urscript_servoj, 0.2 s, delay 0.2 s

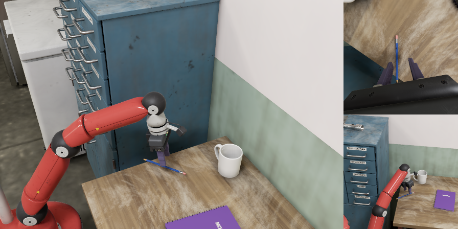R joints 16 24 -15 43 4 104 11, 536 -220 64, 11 -11 -99, -63 -78 2, 42. Torso joints 110. Camera 168 -1013 897, 36 72 -59, 90 -44 1
servoj([0.2790, 0.4245, -0.2587, 0.7569, 0.0615, 1.8229, 0.1905])
rq_move(158)
set_torso([0.110])

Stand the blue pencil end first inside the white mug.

servoj([0.2746, 0.5095, -0.2979, 0.6780, 0.0676, 1.7769, 0.3963])
